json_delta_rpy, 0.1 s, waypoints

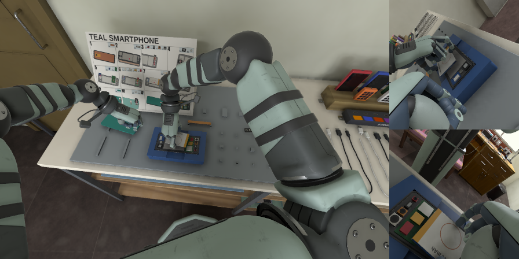R 447 -58 62, -5 -12 -99, -86 51 -2, 33, tips 12 8 94, 13 70 94, 6 38 53, -8 36 47. L 521 83 84, 0 -1 -100, 38 92 -1, 0, tips 18 -37 67, 14 -40 104, 5 -36 63, -8 -34 56. Base. Head -18 57. Camera 123 -20 629, 51 -17 -84, -31 -95 0

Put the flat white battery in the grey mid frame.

{"right": {"position": {"x": -3.0, "y": 14.2, "z": -6.5}, "rotation": {"roll": -0.4, "pitch": 0.5, "yaw": 6.3}, "grip": 0.24, "thumb": {"thumb_x": 0.1, "thumb_y": 5.3, "thumb_z": -0.8}, "index": {"index_x": 0.0, "index_y": -5.1, "index_z": -1.0}, "middle": {"middle_x": 0.0, "middle_y": -0.3, "middle_z": 1.2}, "ring": {"ring_x": 0.0, "ring_y": 0.2, "ring_z": 0.7}}, "left": {"position": {"x": 0.0, "y": -0.3, "z": 0.0}, "rotation": {"roll": -0.2, "pitch": 0.1, "yaw": 0.0}, "thumb": {"thumb_x": 0.0, "thumb_y": -0.4, "thumb_z": -0.2}, "index": {"index_x": -0.5, "index_y": -0.9, "index_z": 0.6}, "middle": {"middle_x": -0.4, "middle_y": 0.1, "middle_z": -0.4}, "ring": {"ring_x": -0.1, "ring_y": -0.1, "ring_z": 0.1}}, "head": {"pan": 0.2, "tilt": 0.0}}
